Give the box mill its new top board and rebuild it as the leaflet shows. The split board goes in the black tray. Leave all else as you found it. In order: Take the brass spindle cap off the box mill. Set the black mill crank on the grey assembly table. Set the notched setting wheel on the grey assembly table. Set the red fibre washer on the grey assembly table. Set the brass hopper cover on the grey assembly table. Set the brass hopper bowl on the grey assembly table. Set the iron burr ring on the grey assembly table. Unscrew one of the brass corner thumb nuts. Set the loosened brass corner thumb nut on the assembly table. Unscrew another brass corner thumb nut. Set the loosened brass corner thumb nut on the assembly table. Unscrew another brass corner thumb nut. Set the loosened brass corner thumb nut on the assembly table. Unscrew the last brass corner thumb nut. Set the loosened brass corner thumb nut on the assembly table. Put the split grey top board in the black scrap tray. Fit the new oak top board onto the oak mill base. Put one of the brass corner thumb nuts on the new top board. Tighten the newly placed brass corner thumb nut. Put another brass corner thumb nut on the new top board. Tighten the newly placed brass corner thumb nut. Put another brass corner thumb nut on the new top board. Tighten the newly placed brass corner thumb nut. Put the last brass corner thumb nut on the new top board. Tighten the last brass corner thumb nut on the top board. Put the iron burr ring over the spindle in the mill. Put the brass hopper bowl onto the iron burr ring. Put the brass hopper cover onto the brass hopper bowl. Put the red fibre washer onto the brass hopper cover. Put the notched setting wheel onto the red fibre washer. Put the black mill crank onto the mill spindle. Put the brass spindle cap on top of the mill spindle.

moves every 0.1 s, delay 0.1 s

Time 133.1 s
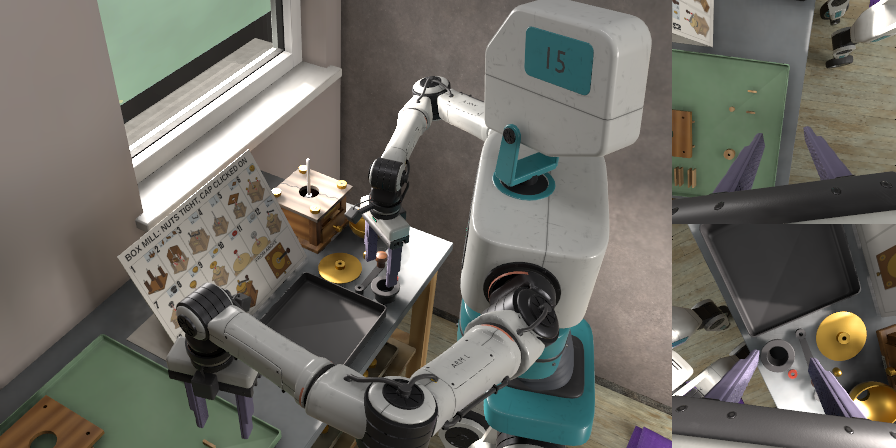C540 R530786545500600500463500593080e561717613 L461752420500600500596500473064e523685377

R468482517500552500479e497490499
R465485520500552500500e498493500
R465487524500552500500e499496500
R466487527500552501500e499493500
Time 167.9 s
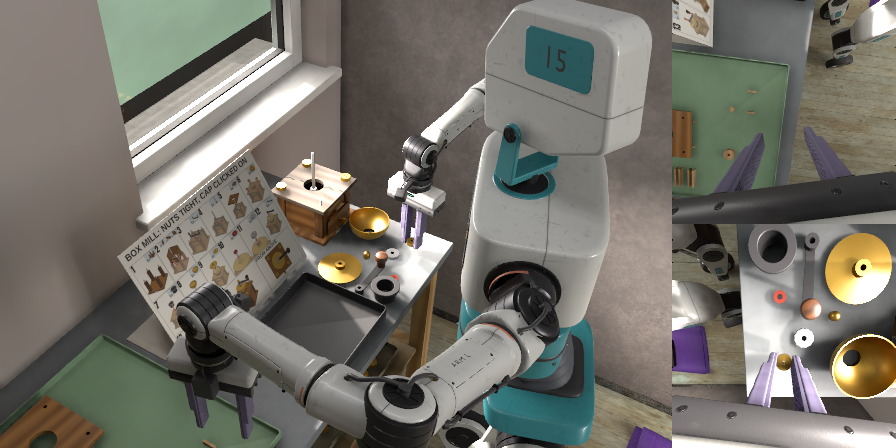C540 R552798580500600500423500564023e607712626 L462752420500600500596500473064e523685376

R502515499500506500515
R500508500
hold
hold
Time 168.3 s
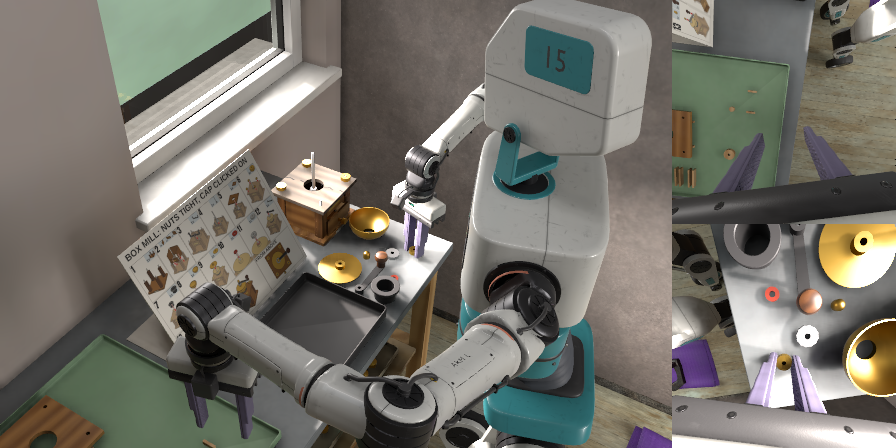C540 R554805579500600500435500576023e607713626 L461752419500600500596500473064e523685376

hold
hold
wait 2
R502484499500511500500
R504466498500523500500
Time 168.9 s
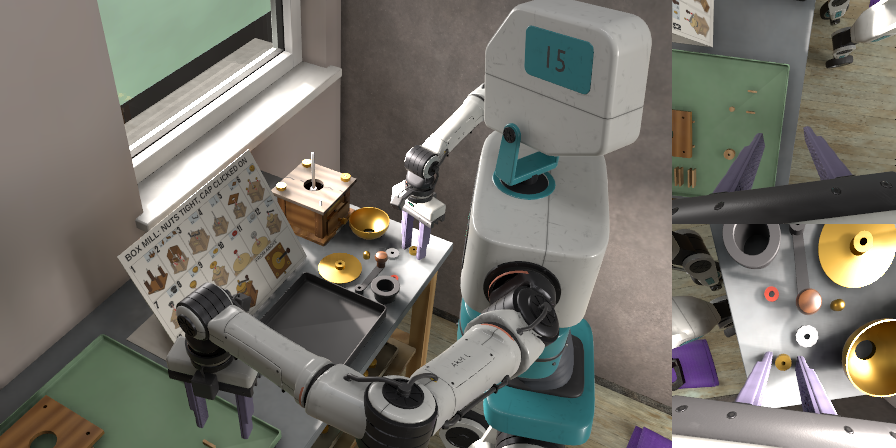C540 R554805579501600500436500577038e607713626 L461752420500600500596500473064e523685376

R505455497500531500500
R504451497500535500500
R498449500500540500500
R491451502500544499500
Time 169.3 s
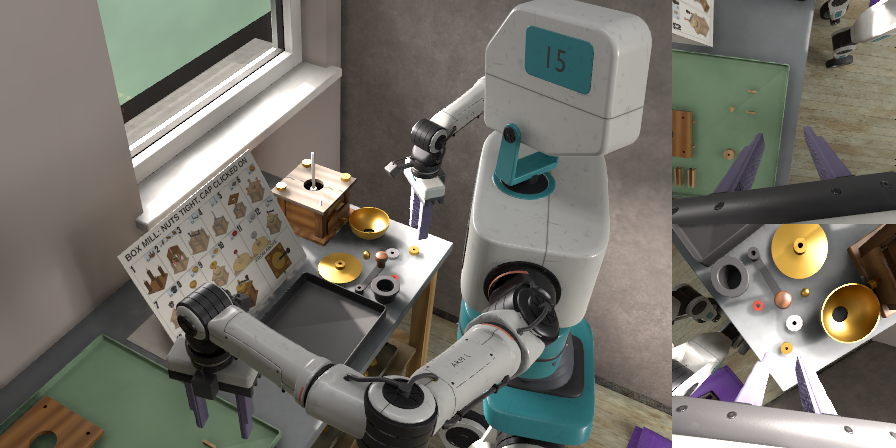C540 R555785578500600500479500598038e612709626 L461752420500600500596500473064e523685376

R480457506500546499500
R468464510500547499500e473496502 Le500501500
R459474514500545500500
R454483516500541500500
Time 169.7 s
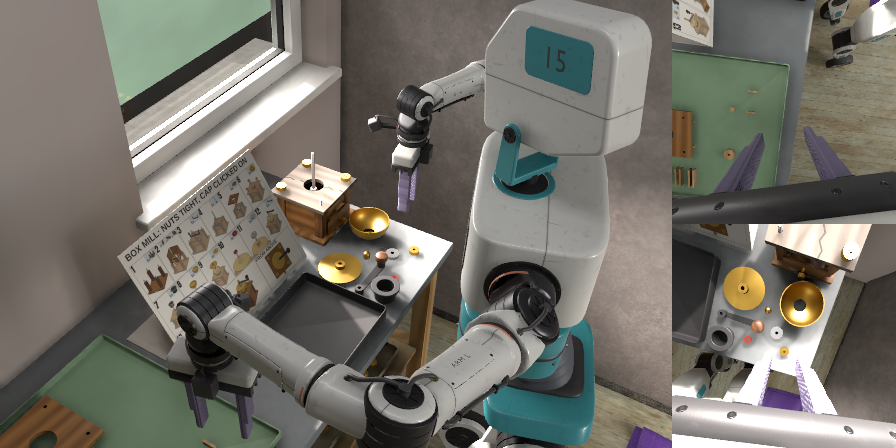C540 R544767582500600500546500589038e606707627 L461752420500600500596500473064e523685376

R452489516500538500500
R451492517500536500500
R450493517500535500500
R450493517501535501500
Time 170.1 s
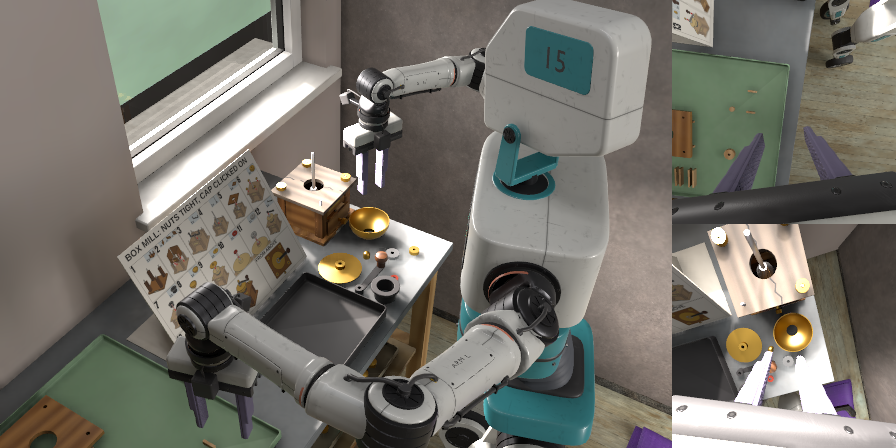C540 R524763589501600499587500550038e590706626 L461752420500600500596500473064e523685376

R451492517501535501500
R451492517501535501500e465494488 Le500500500
R451493518501536501500
R450494518501536501500
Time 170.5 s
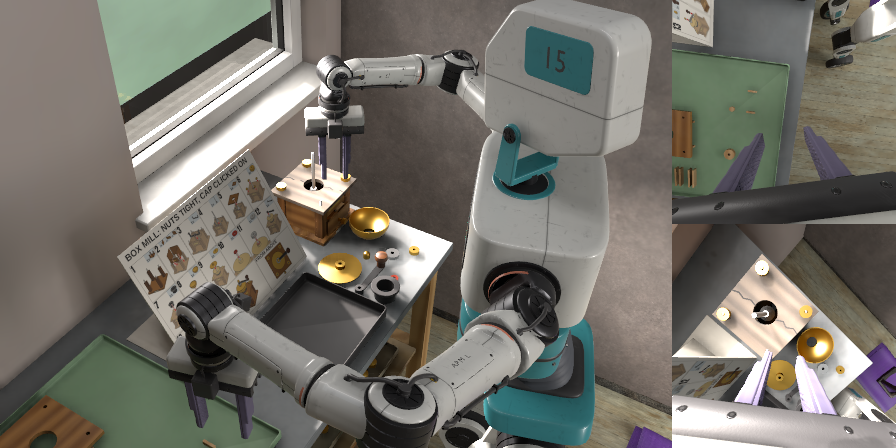C540 R503759596501600499600499499038e574705621 L461752420500600500596500473064e523685376

R450497517501538501500
R451502517501540501500
R455513516501544501500
R462523514501546501500
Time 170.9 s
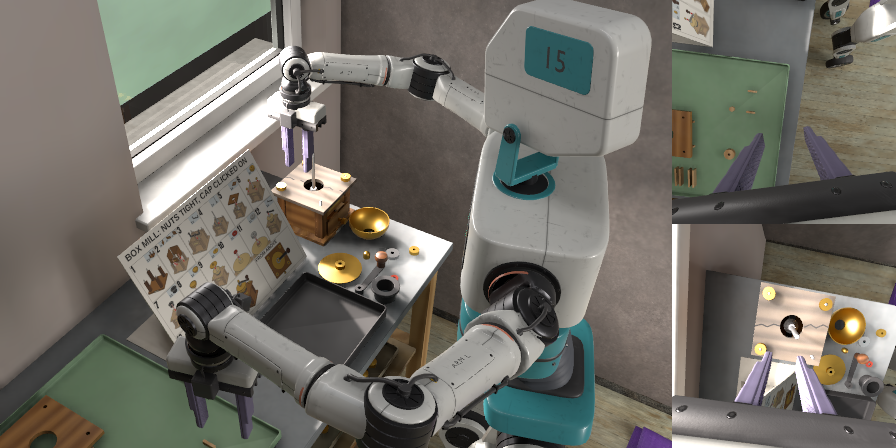C540 R482759604501600499583499444038e557704612 L461752420500600500596500473064e523685376

R476528509501538501500
R489526505501526501500
R497516503501513501500
R499506501
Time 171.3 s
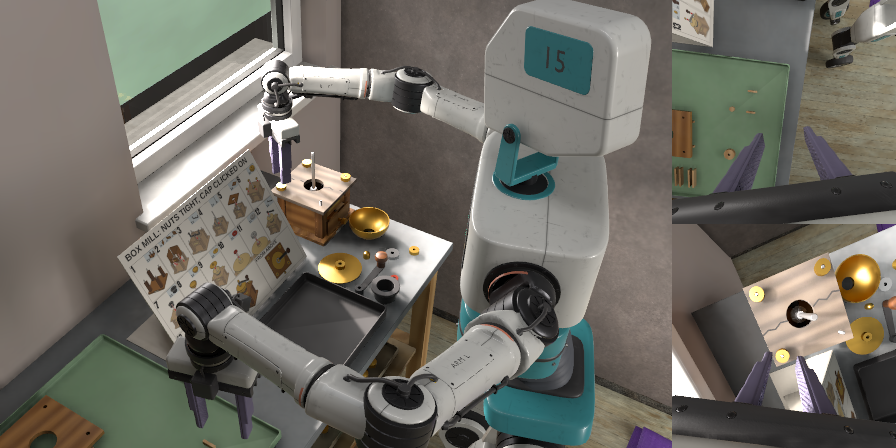C540 R473769607500600500546499411038e548707604 L461752420500600500596500473064e523685376

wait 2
R500500500500500500500
hold
R500501500
R500506500
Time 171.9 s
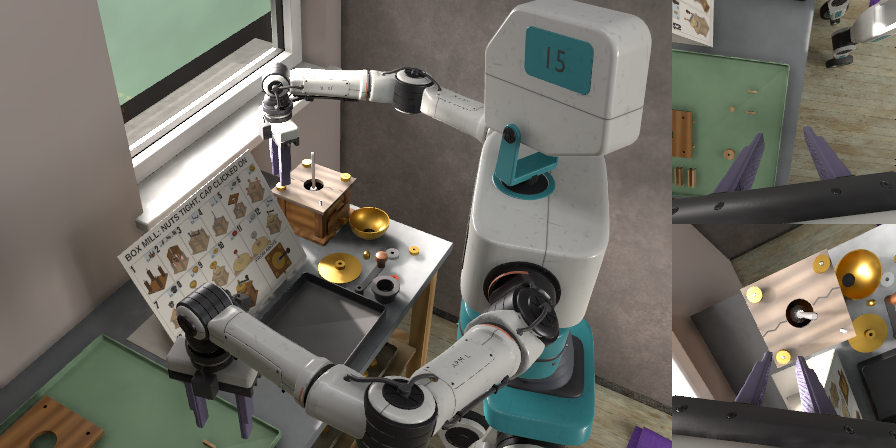C540 R473770607500600500544500410038e548708604 L461752420500600500596500473064e523685376

R499512501
R499516501
R500516500
R500510500
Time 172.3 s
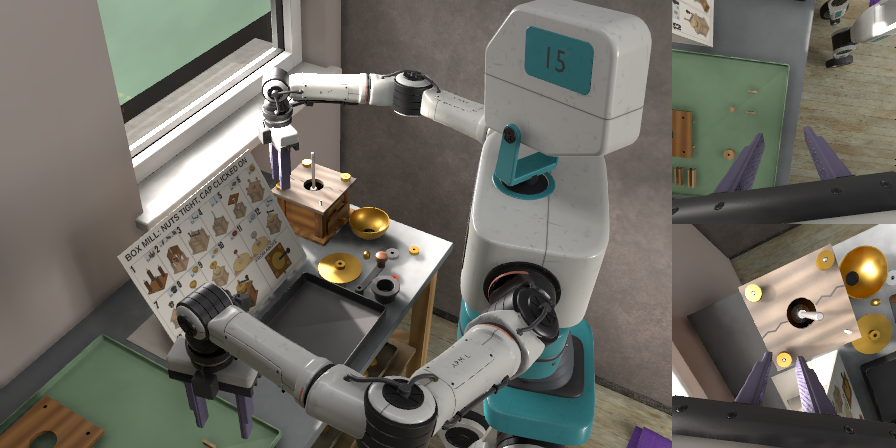C540 R473773607500600500545500410038e548710604 L461752420500600500596500473064e523685376

R500503500
hold
R500500500500500500462
hold
hold
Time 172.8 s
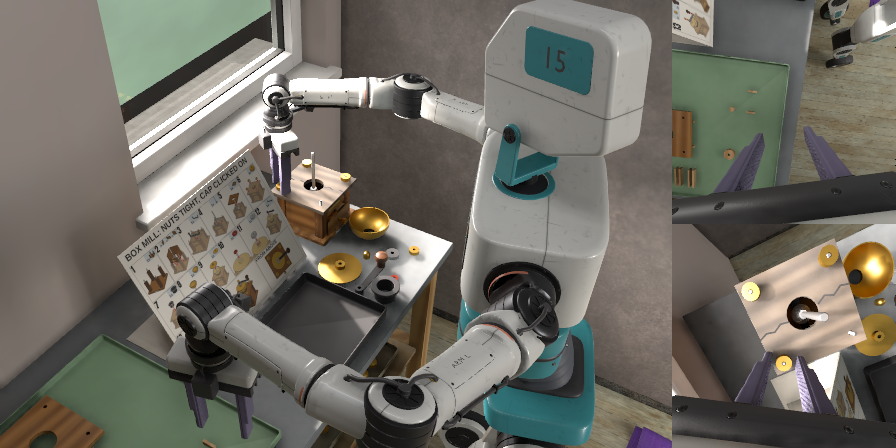C540 R473777607500600500545500410038e548711604 L461752420500600500596500473064e523685376

hold
hold
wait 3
R500503500
R500505500500496500500
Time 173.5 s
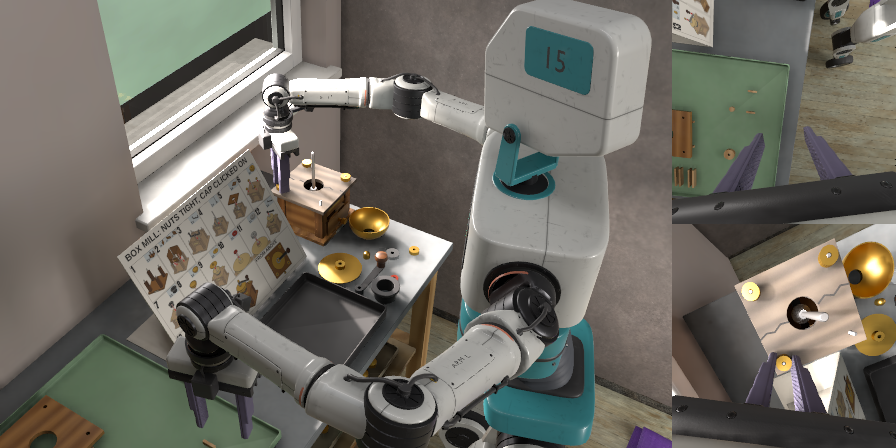C540 R473777607500600500545500410024e548711604 L461752420500600500596500473064e523685376

R500506500500475500500
R500506500500452500500
R500506500500441500500
R501506500500439500500
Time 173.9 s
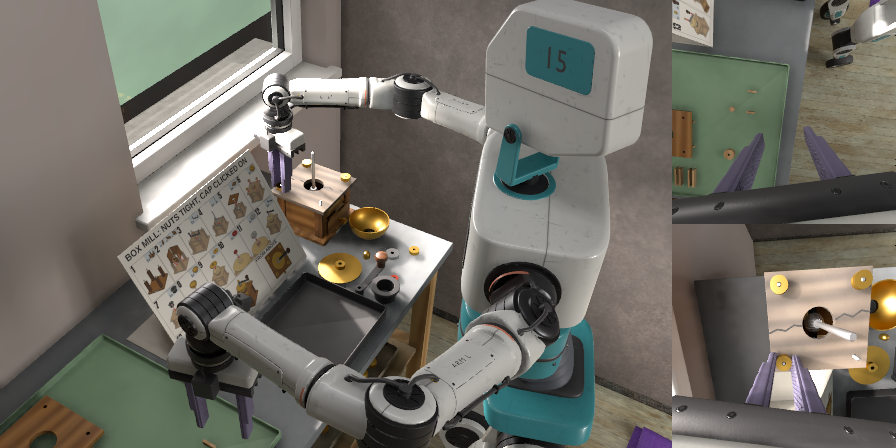C540 R473777607500600500580500440024e548711604 L462752419500600500596500473064e523685376

R501505500501439500500
R501505500501439500500
R501505499500439500500
R501505499500439500500
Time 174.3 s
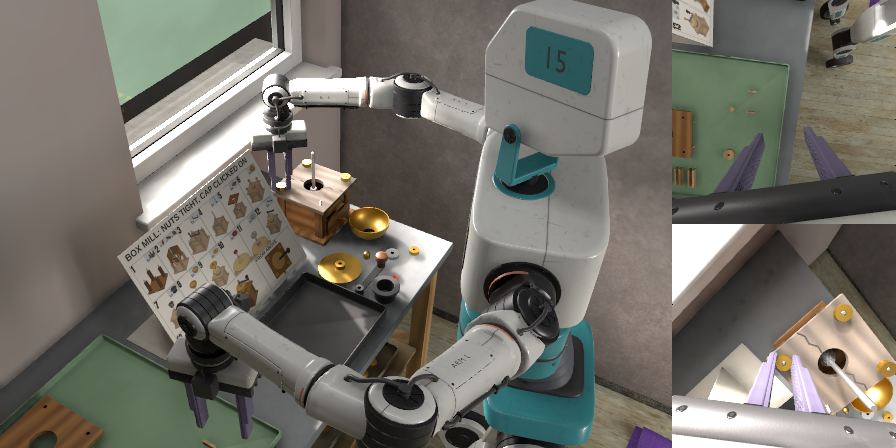C540 R472777607500600500597500526024e548710604 L462752419500600500596500473064e523685376

R501505499500439500500
R502505500500439499500
R502505500500439499500
R502505500500440499500
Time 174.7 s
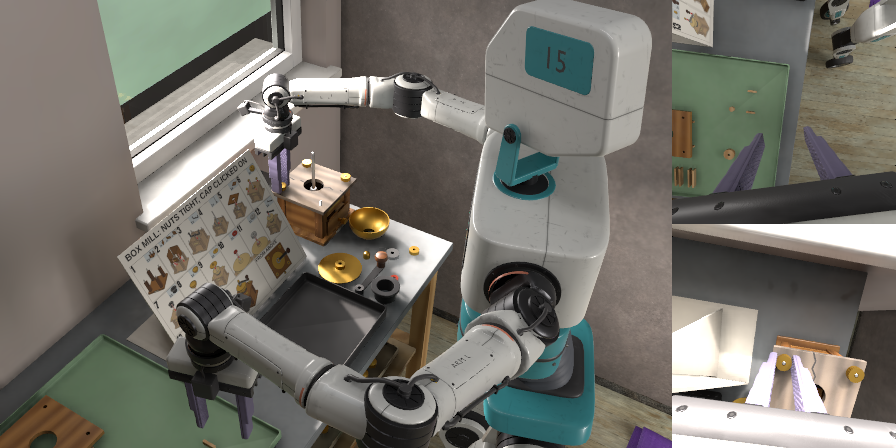C540 R472777607499600500540500592024e548710604 L462752419500600500596500473064e523685376

R502505500500440499500
R502505500500439499500
R502505501501439500500
R502505501501439500500
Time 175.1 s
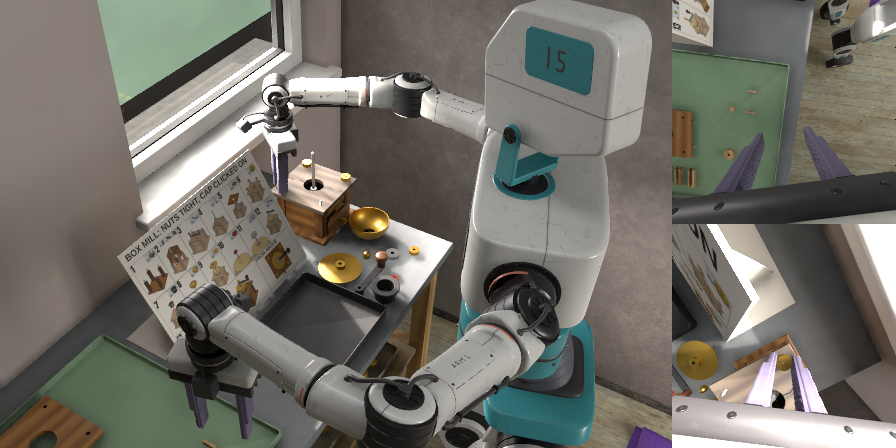C540 R472777607499600499453500588024e547710604 L462752419500600500596500473064e523685376

R502505501501439499500
R502505501501439499500
R502505501501440499500
R502505502500440500500
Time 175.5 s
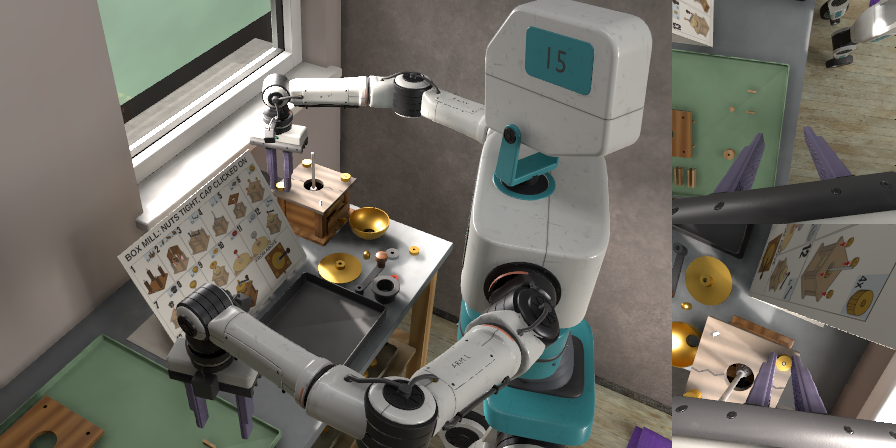C540 R472777607500600500402500518024e548710604 L462752419500600500596500473064e523685376

R501505502500439500500
R501505502501439500500
R501505501501439500500
R501505501501444500500
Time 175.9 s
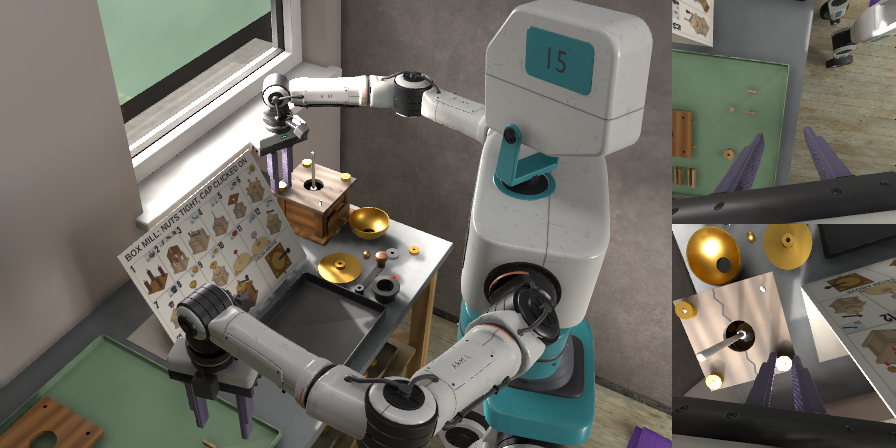C540 R473777607500600500424500434024e548710604 L462752419500600500596500473064e523685376

R501505501500465499500
R500505501500486499500
hold
hold
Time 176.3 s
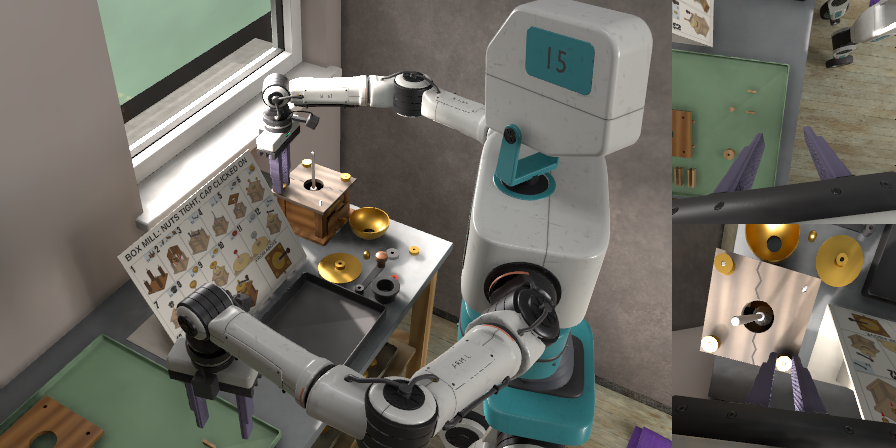C540 R473777607500600500459500409024e548709604 L462752419500600500596500473064e523685376

R500502501
R500500501500500500510
R500499501500500500507
hold
hold
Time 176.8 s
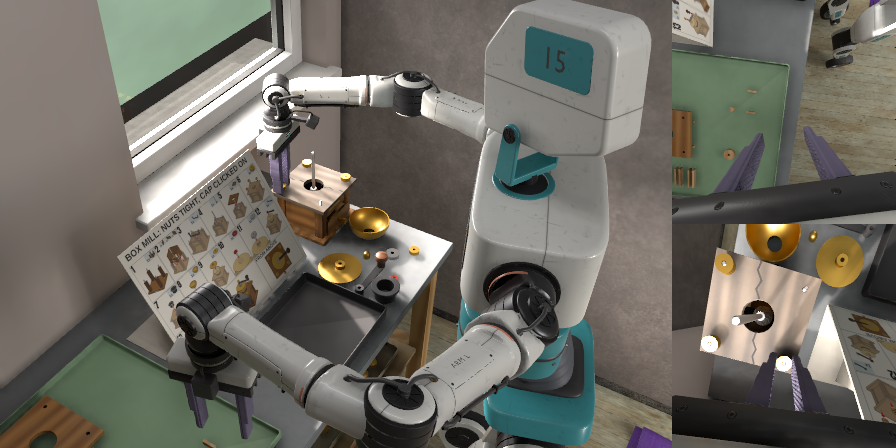C540 R473777607500600500459500409024e548709604 L461752420500600500596500473064e523685376

hold
hold
R500501499500504500500
R500501500500525500500
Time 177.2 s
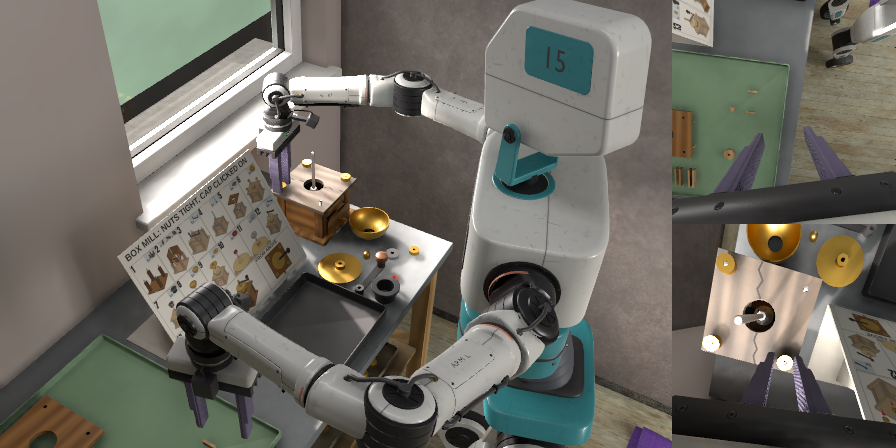C540 R473777607500600500459500409031e548709604 L461752420500600500596500473064e523685376

R501500500500548500500
R500500500500558499500
R500500500500559499500
R500501500500560500500
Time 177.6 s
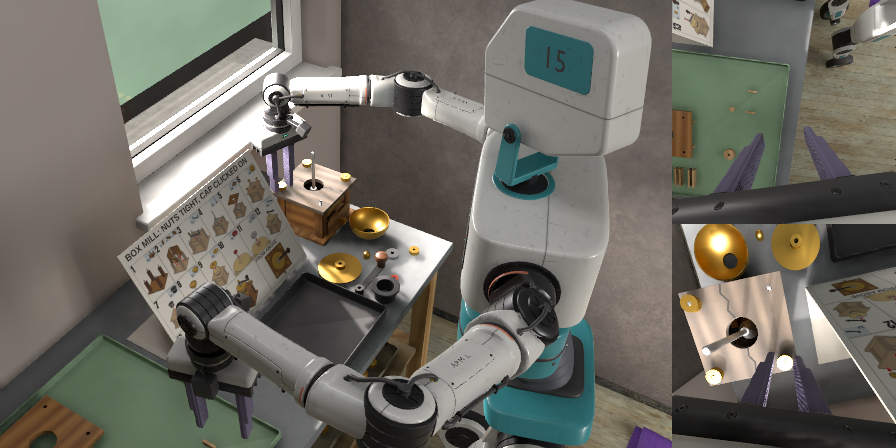C540 R473777607500600500415500447031e548709604 L461752420500600500596500473064e523685376

R500500500500560500500
R500500500500560500500
R500500500500560500500e501497501
R500500500500560500500
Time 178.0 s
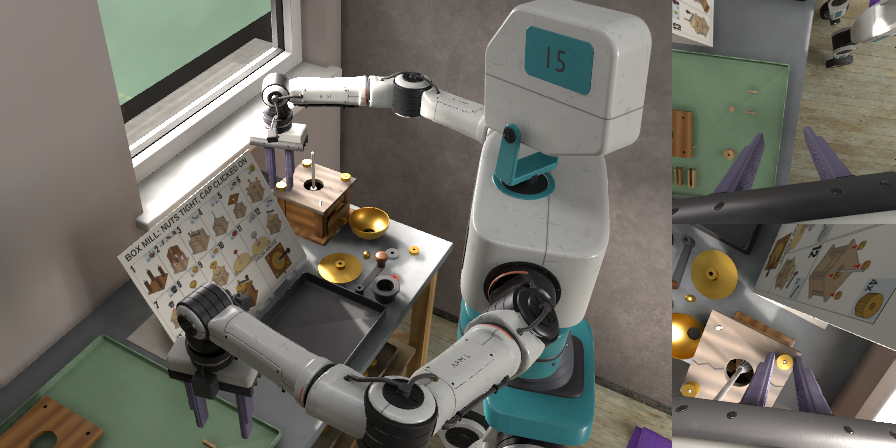C540 R473777607500600500406500533031e547710604 L461752420500600500596500473064e523685376

R500499500500560500500
R500500500500560500500
R500501500500560500500
R500500500500560500500
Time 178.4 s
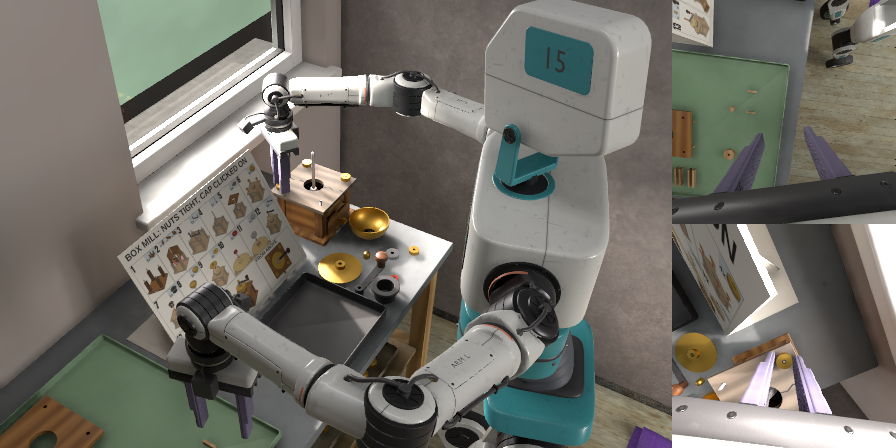C540 R473777607500600500467500594031e548709604 L461752420500600500596500473064e523685376

R500500500500560500500
R500500500500560500500
R500500500500560500500
R500500500500560500500
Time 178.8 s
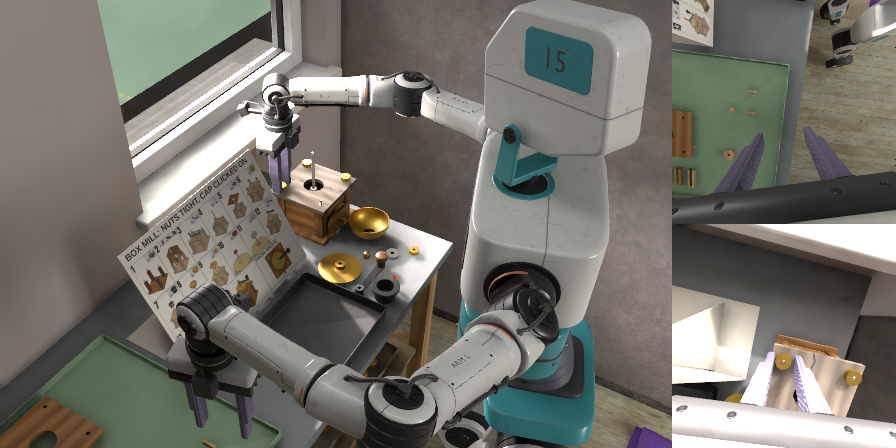C540 R473777607500600500554500584031e548710604 L461752420500600500596500473064e523685376

R500500500500560500500
R500500500500560500500
R500500500500560500500
R500500500500560500500
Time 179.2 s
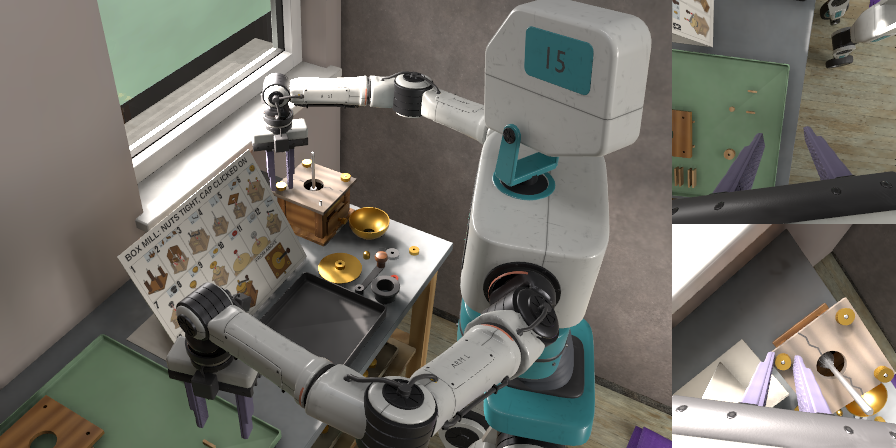C540 R473777607500600500599500511031e548710604 L461752420500600500596500473064e523685376

R500500500500556499469
R500500500500535499500
R500500500500512500500
hold
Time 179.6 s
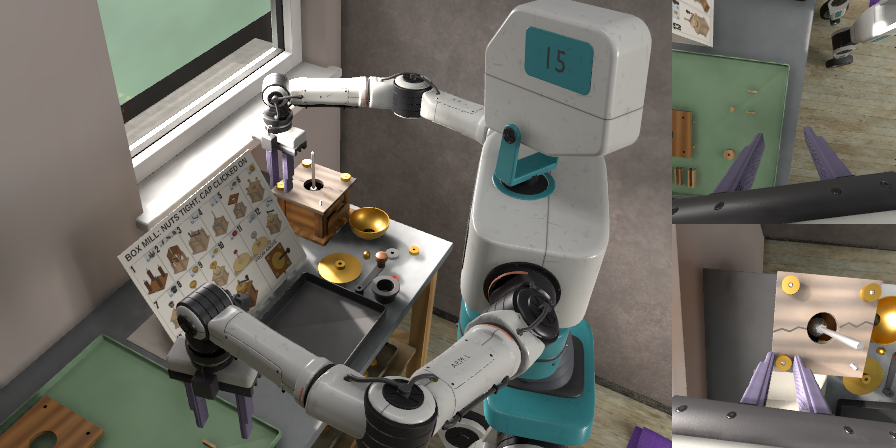C540 R473777607500600500580500440023e547710604 L461752420500600500596500473064e523685376

hold
R500500500500500500500
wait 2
R500500500500475500500
R500500500500450500500
R501500500500441500500
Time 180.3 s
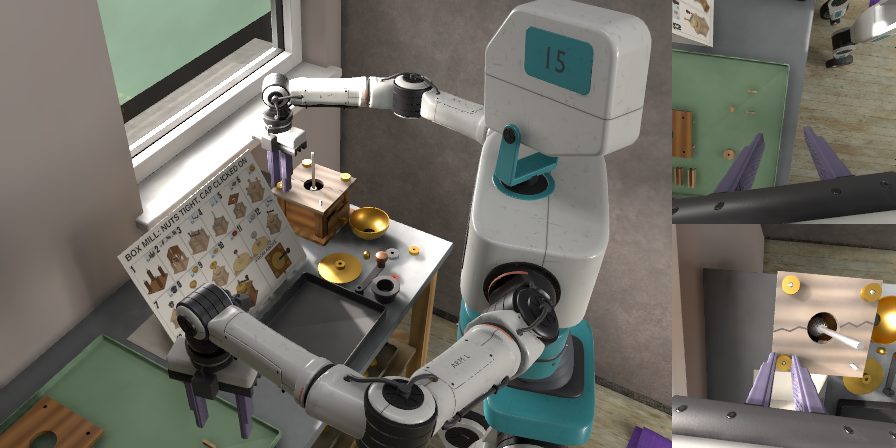C540 R473777607500600500587500451023e548710604 L461752420500600500596500473064e523685376

R501500500500440500500
R501500500500440500500
R501500500500440500500
R501500500500440500500
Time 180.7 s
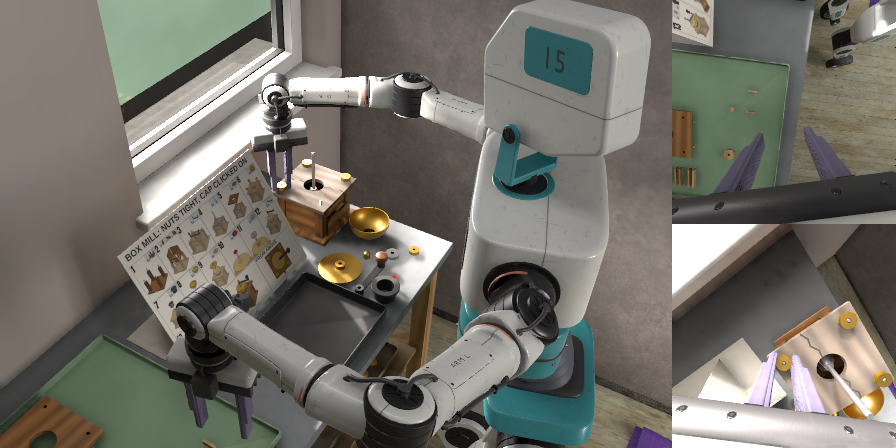C540 R472777607500600500593500537023e547710604 L461752420500600500596500473064e523685376

R501500500500440500500
R502500500500440500500
R502500500500440500500
R501500501500440500500
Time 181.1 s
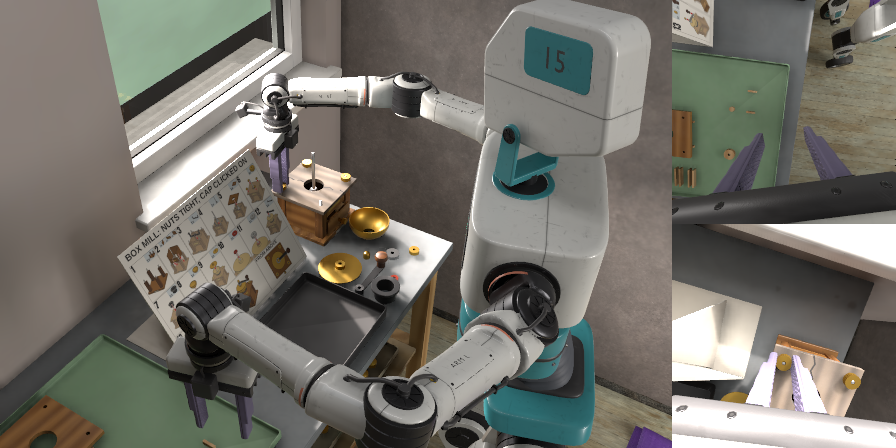C540 R472777607500600500529500596023e547710604 L461752420500600500596500473064e523685376

R501500501500440500500
R501500501500440500500
R501500501500440500500
R501500502500440500500
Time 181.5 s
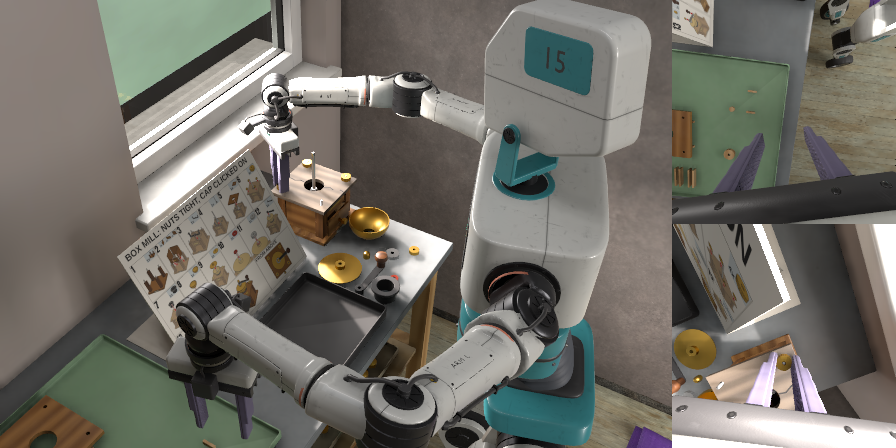C540 R472777607500600500443500582023e548710604 L461752419500600500596500473064e523685376

R501500502500440500500
R501500502500440500500
R501500502500440500500
R500500502500441500500
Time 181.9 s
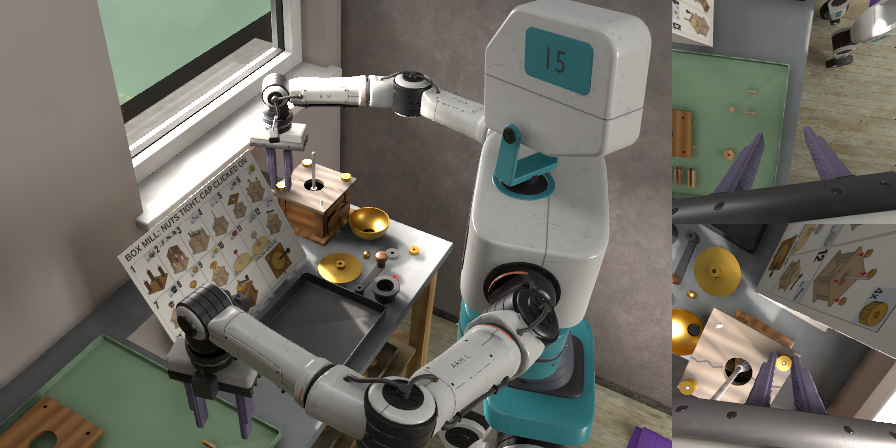C540 R473777607500600500400500506023e548709604 L461752419500600500596500473064e523685376

R500500502500441500500
R500500502500440500500
R500500501500444500510
R500500501500465500508
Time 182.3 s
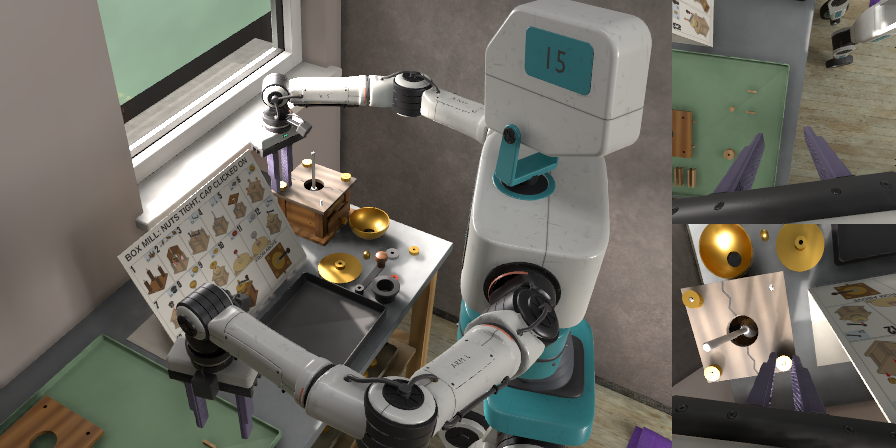C540 R473776607500600500433500426023e548709604 L461752419500600500596500473064e523685376

R500500501500487500500
hold
hold
hold
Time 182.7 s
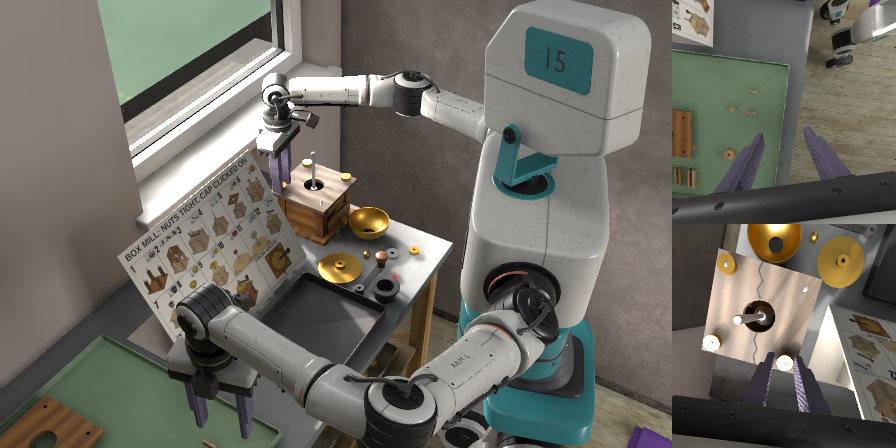C540 R473777607501600500459500409031e548709604 L461752420500600500596500473064e523685377

hold
hold
R500500500500525500500
R500500500500550500500
R500500500500559500500
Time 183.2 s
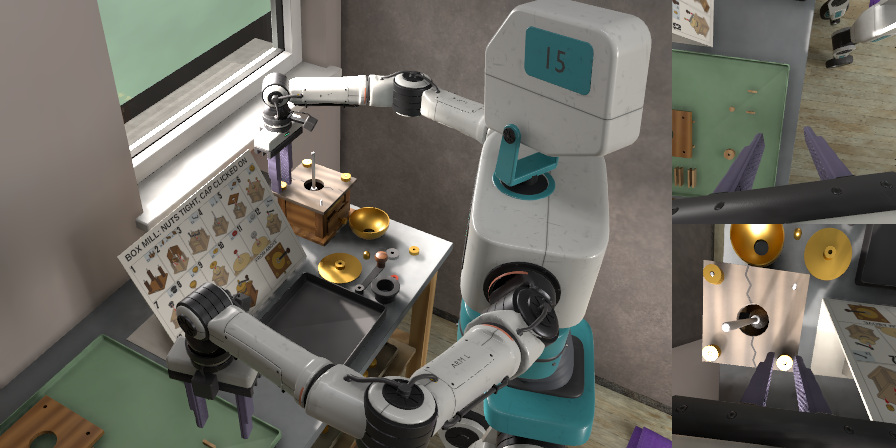C540 R473776607500600500437500422031e548709604 L461752420500600500596500473064e523685376

R500500500500560500500
R500500500500560500500
R500500500500560500500
R500500500500560500500
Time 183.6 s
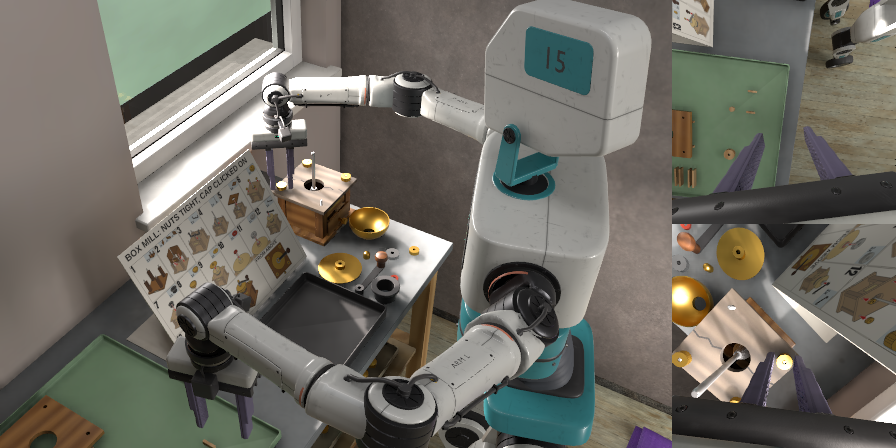C540 R473776607500600500400500500031e548709604 L461752420500600500596500473064e523685376

R500500500500560500500e502497501
R500500500500560500500
R500500500500560500500
R500501500500560500500
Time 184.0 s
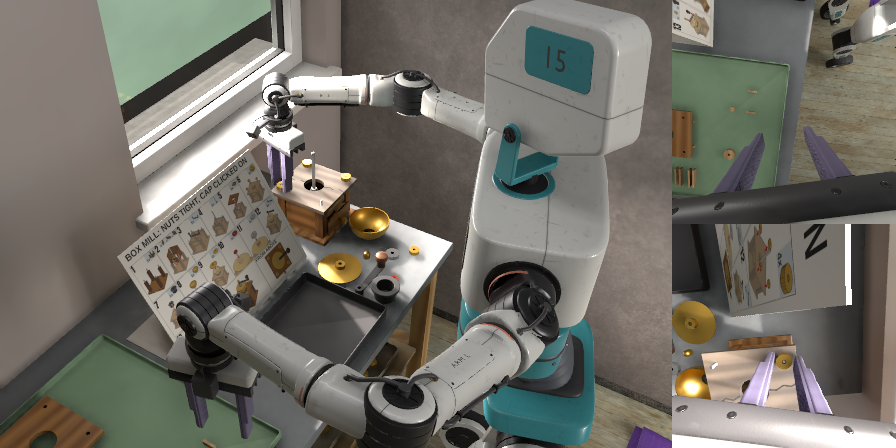C540 R473776607500600500438500578031e548709604 L461752420500600500596500473064e523685376

R500500500500560500500
R500500500500560500500
R500500500500560500500
R500500500500560500500
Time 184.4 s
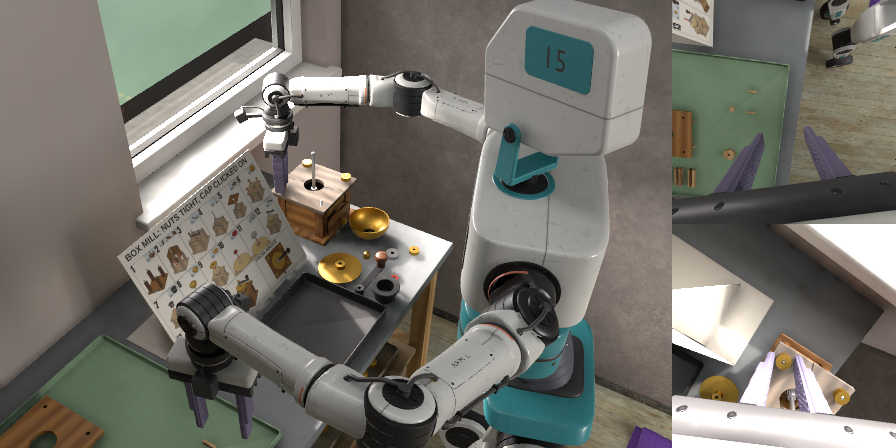C540 R473776607500600500523500597031e548709604 L461752420500600500596500473064e523685376

R500500500500560500500
R500500500500560500500
R500500500500560500500
R500500500500560500500
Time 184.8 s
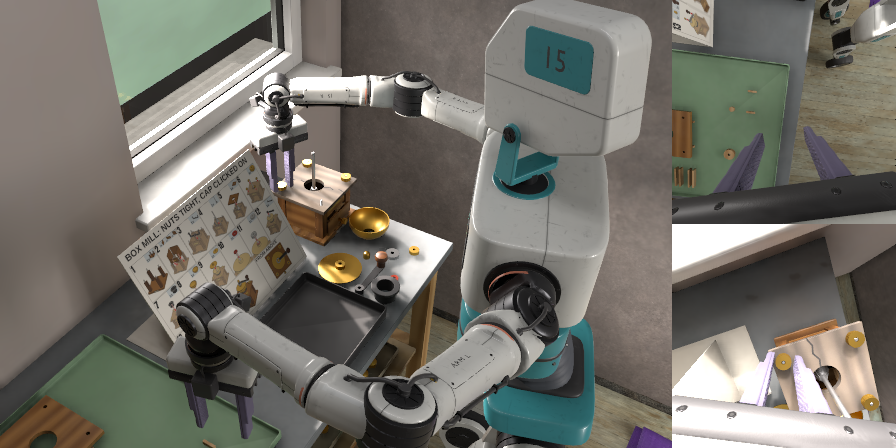C540 R473776607500600500590500543031e548710604 L461752420500600500596500473064e523685376

R500500500500560499500
R500500500500560499500
R500500500500560500500
R500500500500560500500
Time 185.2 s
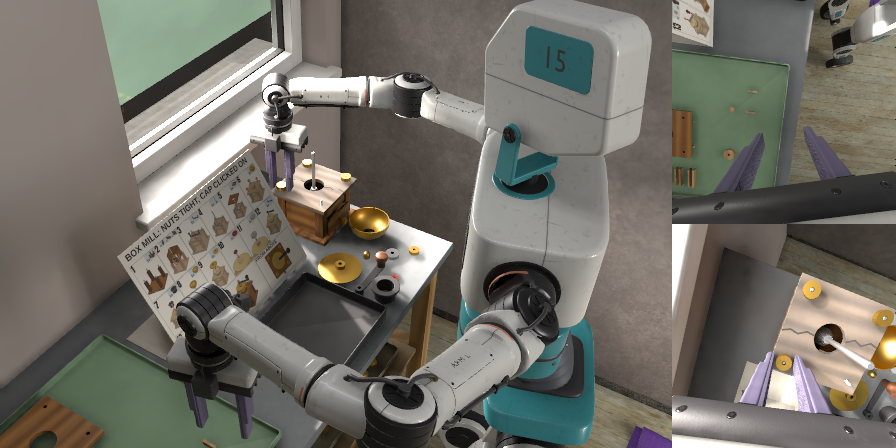C540 R473777607500600500590500456031e548710604 L461752420500600500596500473064e523685376

R500500500500556500469
R500500500500535500500
R500500500500513500500
hold
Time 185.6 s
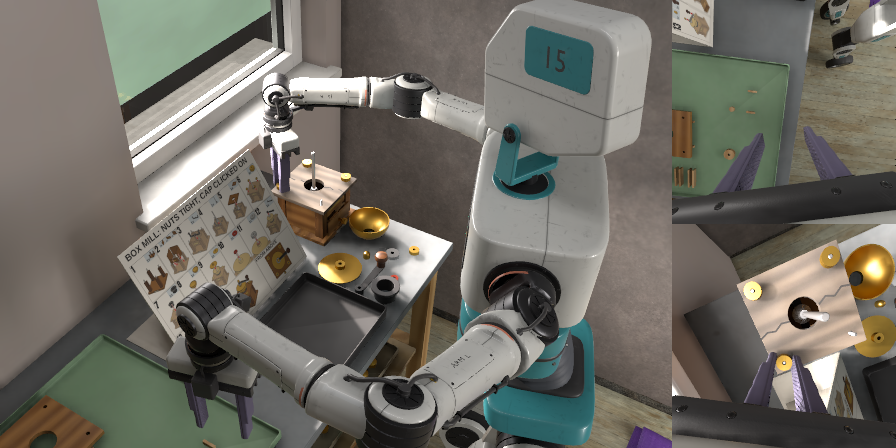C540 R473776607500600500545500411024e548711604 L461752420500600500596500473064e523685376

hold
hold
R500500500500474500500
R500500500500449500500
R500500500500441500500
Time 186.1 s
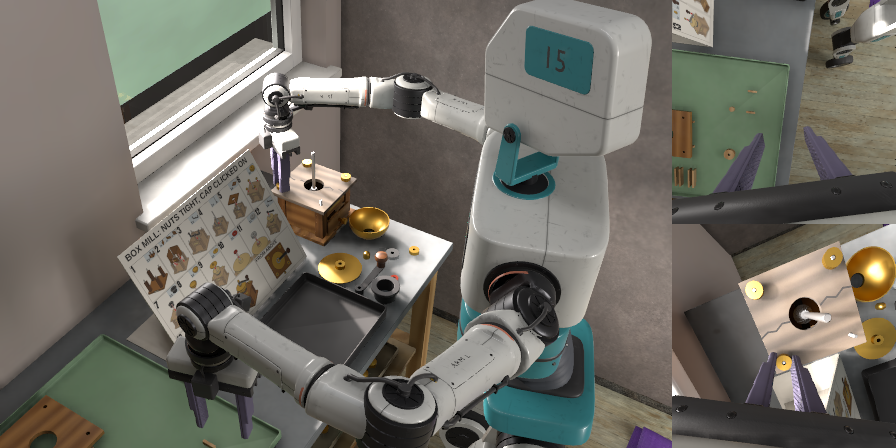C540 R473776607500600500557500418023e548711604 L461752420500600500596500473064e523685376

R500500500500441500500
R500500500500440500500
R500500500500440500500
R501500500500440500500
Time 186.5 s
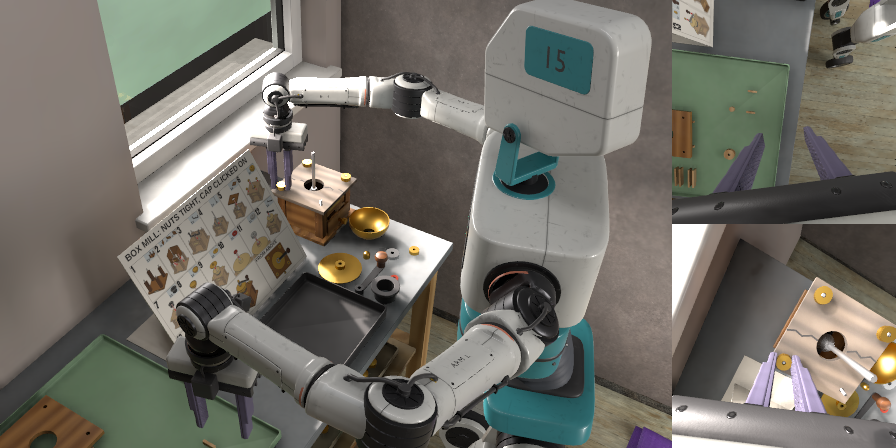C540 R473776607500600500598500481023e548710604 L461752420500600500596500473064e523685376

R501500500500440500500
R501500500500440500500
R501500500500440500500
R501500500500440500500
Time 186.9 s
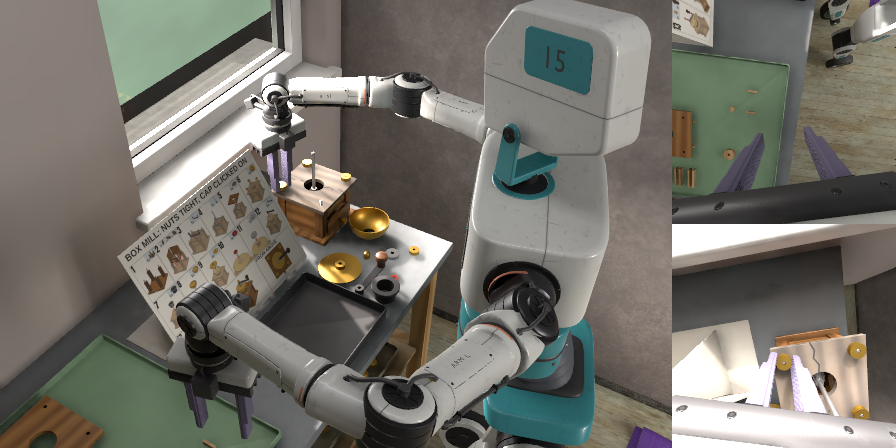C540 R472776607500600500568500573023e547710604 L461752420500600500596500473064e523685376

R501500500500440500500
R501500500500440500500
R501500500500440500500
R501500500500440500500
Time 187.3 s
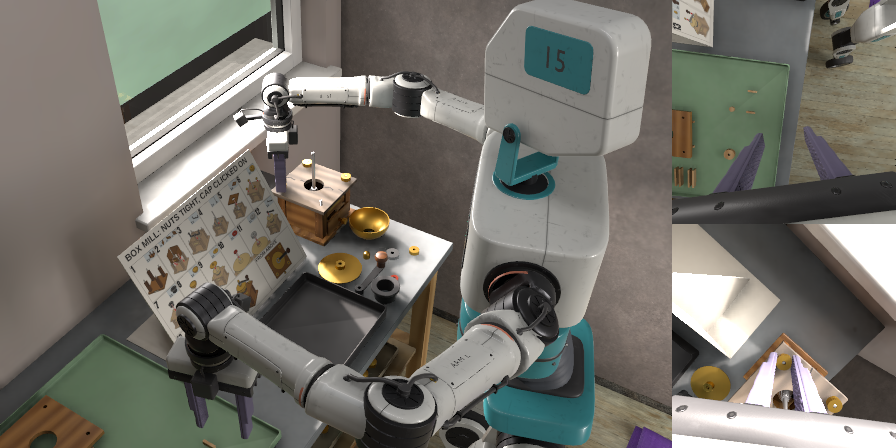C540 R472776607500600500485500599023e548710604 L461752420500600500596500473064e523685376

R501500500500440500500
R501500501500440500500
R501500501500439500500
R501500501500440500500
